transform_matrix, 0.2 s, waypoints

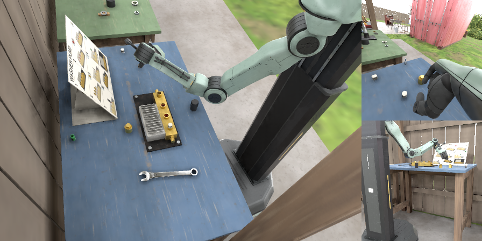R 460 -477 924, 14 -40 -91, -90 -42 4, 16, tips 22 32 129, 23 81 130, 8 53 89, -14 48 79. Base. Camera 813 484 1817, -32 -51 -80, -91 41 11
matrix: 0.402 -0.905 0.142 0.460 -0.814 -0.424 -0.397 -0.477 0.419 0.044 -0.907 0.924; gripper: 0.016; thumb: 0.022 0.032 0.129; index: 0.023 0.081 0.130; middle: 0.008 0.053 0.089; ring: -0.014 0.048 0.079
base: 0.000 0.000 0.000

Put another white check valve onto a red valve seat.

matrix: 0.355 -0.927 0.119 0.473 -0.832 -0.371 -0.414 -0.492 0.428 0.048 -0.903 0.902; thumb: 0.022 0.031 0.129
base: -0.001 0.000 0.000
